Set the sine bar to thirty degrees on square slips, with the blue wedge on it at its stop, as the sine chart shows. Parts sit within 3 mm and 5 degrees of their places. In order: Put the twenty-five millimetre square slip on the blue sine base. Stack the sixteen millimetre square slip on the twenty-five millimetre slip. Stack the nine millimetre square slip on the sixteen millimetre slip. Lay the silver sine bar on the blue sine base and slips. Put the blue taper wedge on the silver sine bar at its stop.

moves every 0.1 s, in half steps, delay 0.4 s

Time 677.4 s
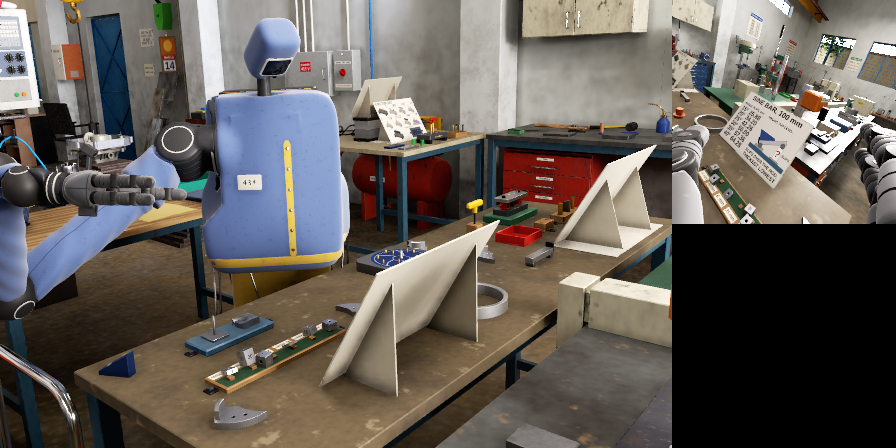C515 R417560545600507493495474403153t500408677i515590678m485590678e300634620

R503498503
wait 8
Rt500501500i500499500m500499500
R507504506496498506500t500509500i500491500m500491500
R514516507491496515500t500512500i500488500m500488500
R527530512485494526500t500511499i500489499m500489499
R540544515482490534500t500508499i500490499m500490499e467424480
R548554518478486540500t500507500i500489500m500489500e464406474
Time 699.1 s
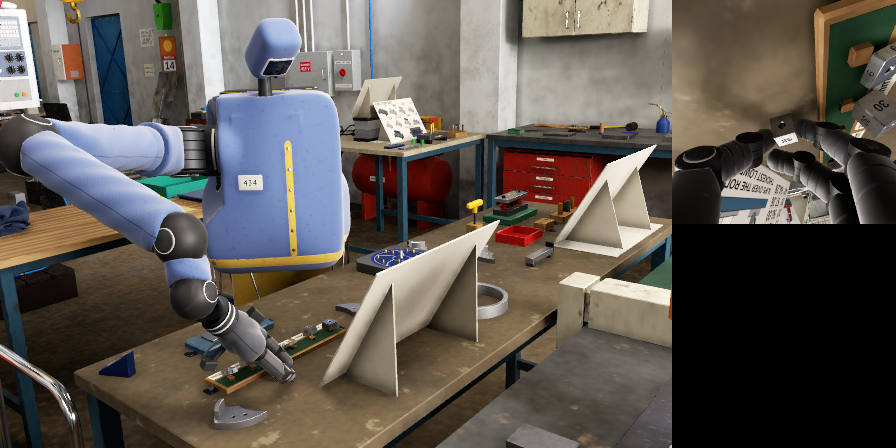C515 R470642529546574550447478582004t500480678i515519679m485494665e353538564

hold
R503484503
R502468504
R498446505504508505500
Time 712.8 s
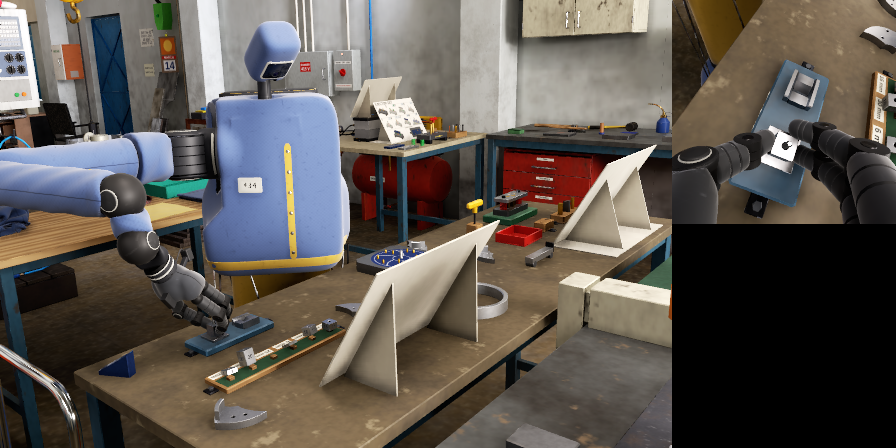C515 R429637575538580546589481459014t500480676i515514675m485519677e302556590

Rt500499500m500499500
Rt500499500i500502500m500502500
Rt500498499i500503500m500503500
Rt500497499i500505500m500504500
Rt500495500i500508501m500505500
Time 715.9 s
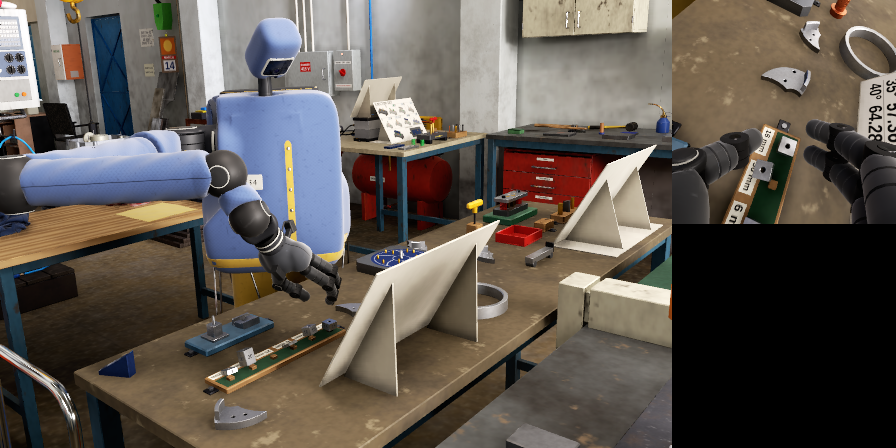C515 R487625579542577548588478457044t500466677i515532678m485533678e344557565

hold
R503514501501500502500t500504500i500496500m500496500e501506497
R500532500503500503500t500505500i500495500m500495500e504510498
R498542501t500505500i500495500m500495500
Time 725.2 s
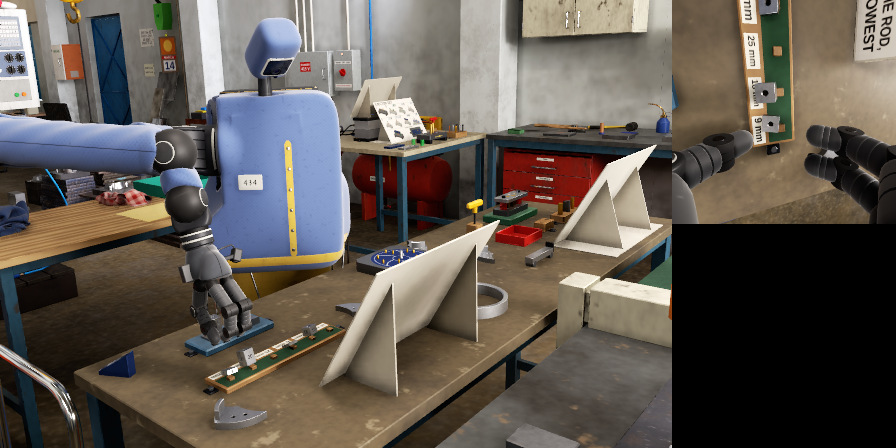C515 R444629532522596480563471429049t500459667i515530660m485531660e322535578

R503498503t500500498
Rt500504496
hold
R502500504t500502499i500500501
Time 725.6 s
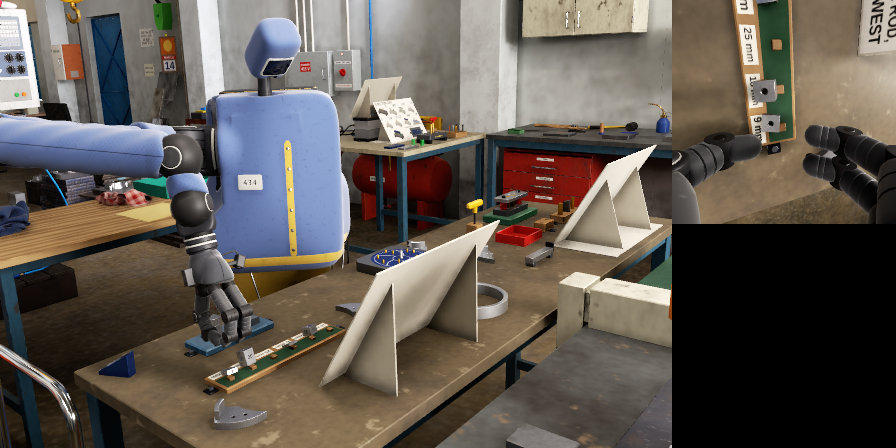C515 R444630532520595478563470428041t500465662i515528660m485529660e324535577

Rt500503499i500499500m500499500
Rt500505498i500497499m500497499
R503496501t500502500i500500501m500499500
Ri500501500m500501500
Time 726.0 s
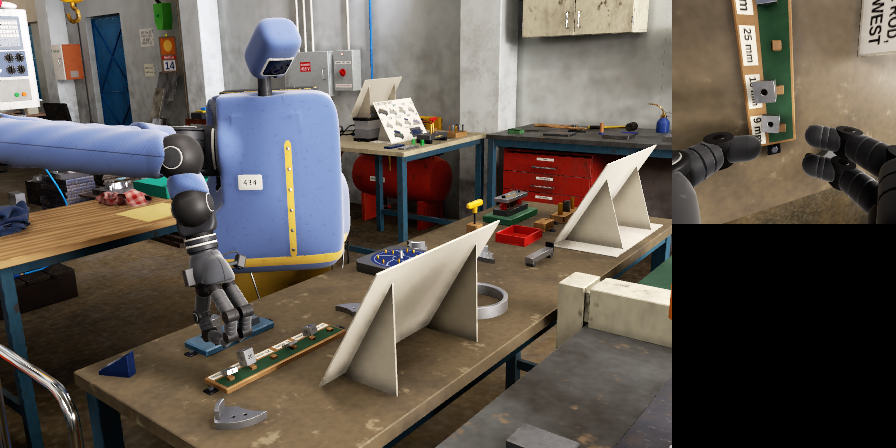C515 R444631532520595477563470428039t500467659i515529660m485529660e324535577

R503498503t500502501i500499501m500499501
R502508504t500501499i500498499m500498499
R499520507499502498500t500502500i500498500m500498500
R497532508t500503499i500498499m500498499
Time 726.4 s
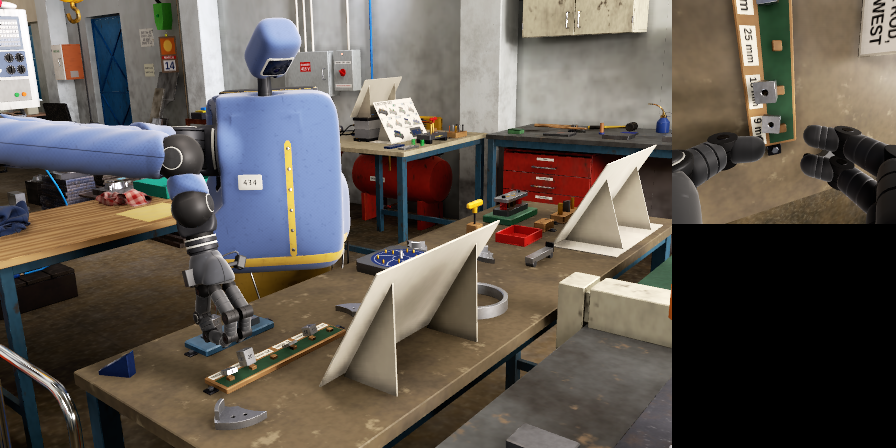C515 R444631532520595477563470428034t500471658i515528660m485527660e324535577

R498540510497500497500t500499500i500500501m500500501
R502540505t500500501
R504532500t500499501
R507522497e505512496
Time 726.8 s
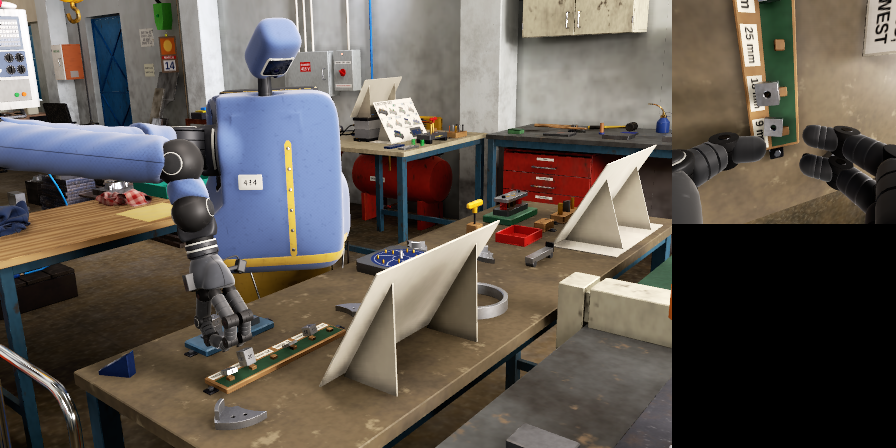C515 R444634533520595477562469428032t500472658i515526660m485526660e324537577

R507518497
hold
R501502502
hold
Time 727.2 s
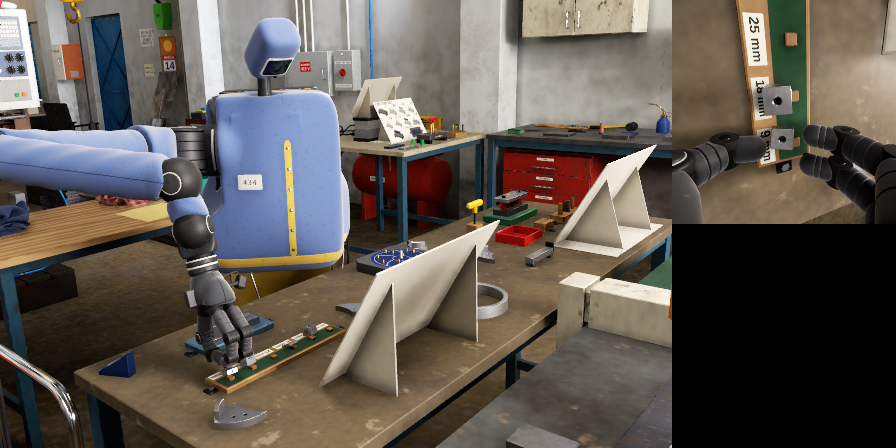C515 R444642533521595476562468428032t500472659i515526661m485526660e323543576

hold
hold
hold
R501496502
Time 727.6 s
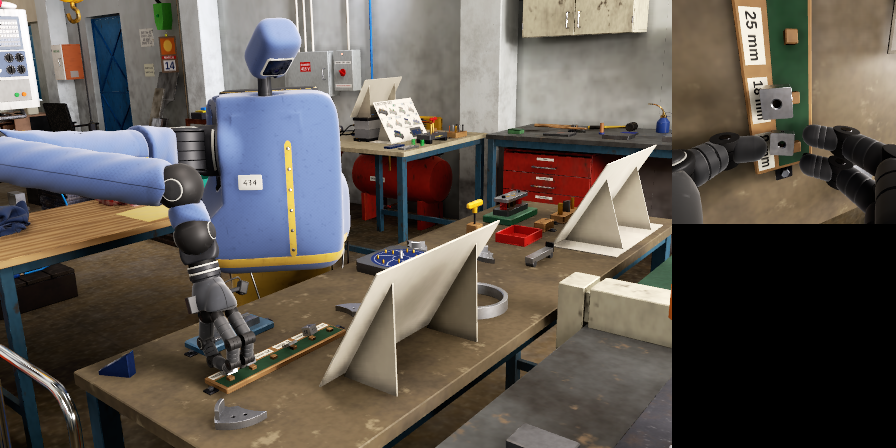C515 R444644533521595476562468428032t500472659i515527661m485526660e324544576

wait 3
Rt500505500i500494500m500495500
hold
Rt500505500i500494500m500495500
Rt500503500i500494500m500495500
Rt500503500i500494500m500495500
Ri500494500m500495500
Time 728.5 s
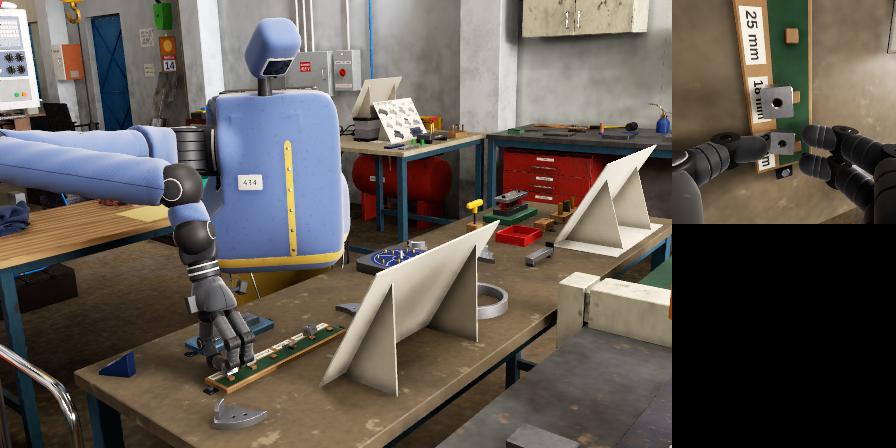C515 R444644533521595476562468428027t500475659i515524661m485524660e323544576

Rt500500499i500498499m500494499
Rm500499500
Rt500503498i500497498m500498499
Rt500505497i500496498m500498498
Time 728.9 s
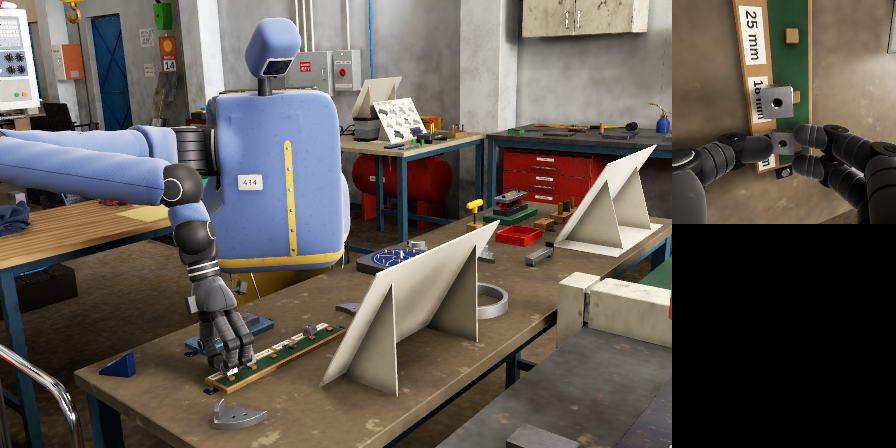C515 R444644533521595476562468428017t500478659i515518661m485518660e323544576

Rt500506497i500495498m500496498
hold
Rt500507497i500494498m500495498
hold
